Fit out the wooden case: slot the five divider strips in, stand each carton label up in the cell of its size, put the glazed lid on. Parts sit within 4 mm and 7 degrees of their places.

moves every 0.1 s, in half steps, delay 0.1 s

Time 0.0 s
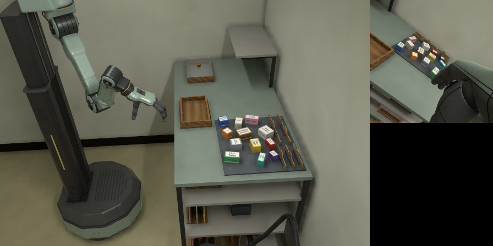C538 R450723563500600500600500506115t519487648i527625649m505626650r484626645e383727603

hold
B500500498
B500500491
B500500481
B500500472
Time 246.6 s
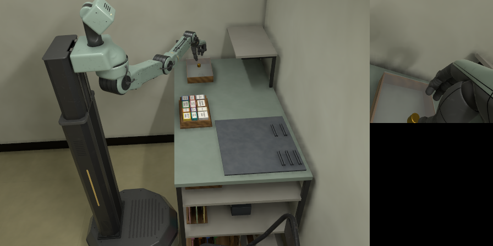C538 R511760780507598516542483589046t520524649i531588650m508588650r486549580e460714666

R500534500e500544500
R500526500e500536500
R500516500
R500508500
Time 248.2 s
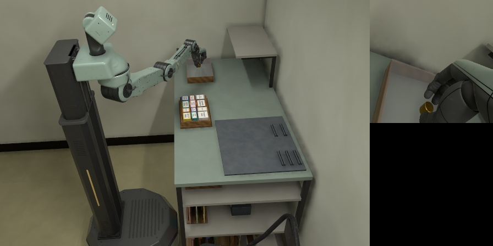C538 R511773780507599515542483589024t519534649i531577650m508576650r486549580e460723665

R500512500t500505500i500493500m500494500
Rt500505499i500493499m500499499
Rt500506500i500498499
Rt501507498i499495498m500495498
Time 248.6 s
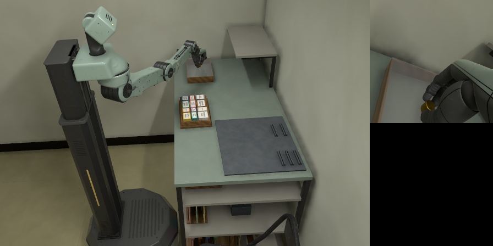C538 R511773780507599516542483589016t519538649i532572650m508575650r486549580e460722666

Rt502519494i498490497m499488496r500500497
Rt504529488i497484494m499483493r500500496
Rt504532487i497483494m499483492
Rr500500497
Rm499483492r500500497
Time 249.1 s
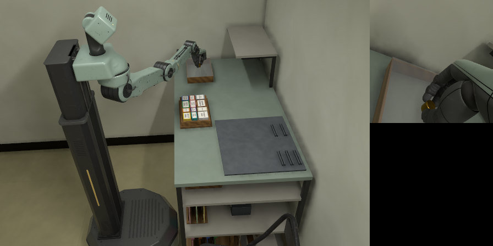C538 R511774780507599516542483589012t519540648i532569650m508572650r486549576e460723666

Ri496485494r500500497
Rr500501497
Rr500501497
R501504498
R501492498r500501497
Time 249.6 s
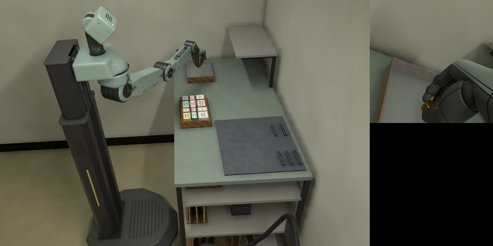C538 R511774780507598516542483589012t519540648i531569650m507572650r486550571e460723665

R502482501
R502480501
R500482500r500501498
R499488497
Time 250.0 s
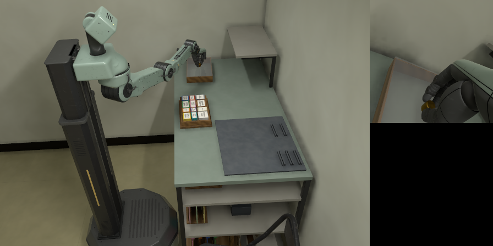C538 R511772780507599515542483589012t519540648i531569650m507572650r486550569e460723665

hold
hold
hold
R498486499e498496499
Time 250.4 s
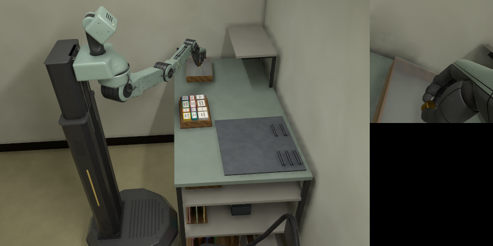C538 R511771780507599515542483589012t519540648i531569650m507572650r486551567e460723665

R498470499e498482499
R500456500e499466497
R501446498e500462500
R499454497e500466500
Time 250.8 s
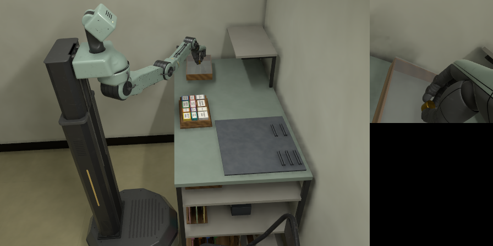C538 R511766780507599516542483589012t519540648i531569650m507572650r486551567e460719665

R499464497e498468499
R500464500e499464497
R500460500e499464497
R499460497e500466500
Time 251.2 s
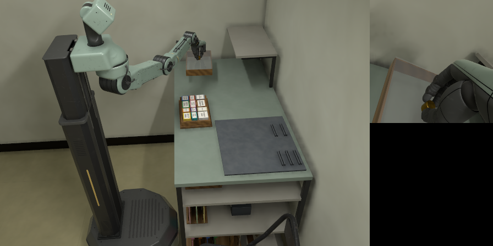C538 R511757780507599515542483589012t520540648i531569650m507572650r486551567e460709666

R499464497e498468499
R501466498e499468497
R500462500e499466497
R500466500e499466497
